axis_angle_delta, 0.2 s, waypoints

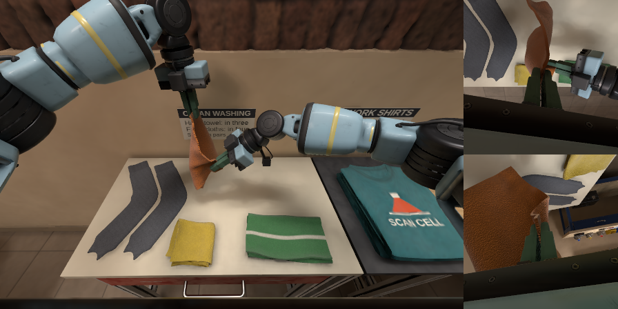R 502 52 1013, -8 76 -64, -99 -10 0, 3. L 555 102 1163, -5 -9 -99, -15 -98 10, 4. Base. Head 0 44. Camera 138 0 1412, 72 0 -69, 0 -100 0

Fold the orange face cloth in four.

right position: 1.3 -1.8 0.6; rotation: -0.94 -0.10 -0.31 4.8; gripper: 0.1
left position: 0.4 0.1 -0.4; rotation: -0.11 0.11 0.99 14.2; gripper: 0.3
base: 0.0 0.0 0.0
